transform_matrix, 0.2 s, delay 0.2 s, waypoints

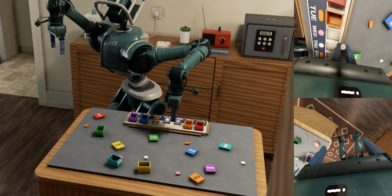R 415 31 296, 0 0 -100, 0 -100 0, 110. L 108 597 89, 1 -1 -100, 71 70 0, 16. Base. Camera 1060 1808 905, -50 -75 -43, -84 54 3
right matrix: 1.000 0.000 0.000 0.415 0.000 -1.000 0.001 0.031 0.000 -0.001 -1.000 0.296; gripper: 0.110
left matrix: -0.700 0.714 0.012 0.108 0.714 0.701 -0.007 0.597 -0.013 0.004 -1.000 0.089; gripper: 0.016
base: 0.000 0.000 0.000

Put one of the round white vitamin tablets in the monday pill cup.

right matrix: 1.000 0.000 0.000 0.415 0.000 -1.000 0.000 0.031 0.000 0.000 -1.000 0.296
left matrix: -0.705 0.709 0.004 0.057 0.709 0.705 -0.006 0.622 -0.007 -0.001 -1.000 0.088; gripper: 0.013
